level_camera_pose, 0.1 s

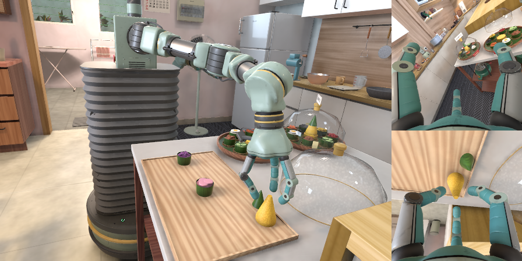R 184 306 451, 13 98 -17, 99 -12 3, 49, tips 0 -32 147, 29 16 147, -29 16 147. L 102 112 1333, 75 7 -66, -66 12 -74, 142, tips 0 82 147, 71 -41 147, -71 -41 147. Base. Camera 1110, 2 35 94, 100 -5 0
R546576363513598483599488503049t500500500i500500500m500500500 L525528583575507434434512426142t500500500i500500500m500500500 B500500500

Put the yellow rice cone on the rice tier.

R546584363513598483599488503049
